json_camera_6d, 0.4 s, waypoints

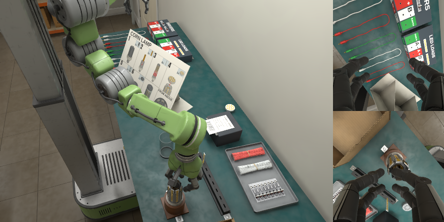R 54 220 782, 1 70 72, -89 -32 32, 14, tips 18 -15 147, 18 15 147, -18 15 147, -18 -15 147. L -160 -562 1402, 10 72 69, 99 -1 -13, 80, tips 18 48 147, 18 -48 147, -18 -48 147, -18 48 147. Base. Camera 1656, -1 -69 -72
{"right": {"position": [0.054, 0.220, 0.782], "rotation": [-0.454, 0.643, -0.617, -0.891, -0.320, 0.323], "gripper": 0.014, "thumb": [0.018, -0.015, 0.147], "index": [0.018, 0.015, 0.147], "middle": [-0.018, 0.015, 0.147], "ring": [-0.018, -0.015, 0.147]}, "left": {"position": [-0.160, -0.562, 1.402], "rotation": [0.085, -0.696, 0.713, 0.991, -0.014, -0.132], "gripper": 0.080, "thumb": [0.018, 0.048, 0.147], "index": [0.018, -0.048, 0.147], "middle": [-0.018, -0.048, 0.147], "ring": [-0.018, 0.048, 0.147]}, "base": [0.000, 0.000, 0.000]}

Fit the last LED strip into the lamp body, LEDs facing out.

{"right": {"position": [0.059, 0.201, 0.777], "rotation": [-0.415, 0.656, -0.630, -0.910, -0.292, 0.295], "gripper": 0.013, "thumb": [0.018, -0.015, 0.147], "index": [0.018, 0.016, 0.147], "middle": [-0.018, 0.015, 0.147], "ring": [-0.018, -0.015, 0.147]}, "left": {"position": [-0.160, -0.562, 1.402], "rotation": [0.085, -0.696, 0.713, 0.991, -0.013, -0.132], "gripper": 0.080, "thumb": [0.018, 0.049, 0.147], "index": [0.018, -0.048, 0.147], "middle": [-0.018, -0.048, 0.147], "ring": [-0.018, 0.048, 0.147]}, "base": [0.000, 0.000, 0.000]}
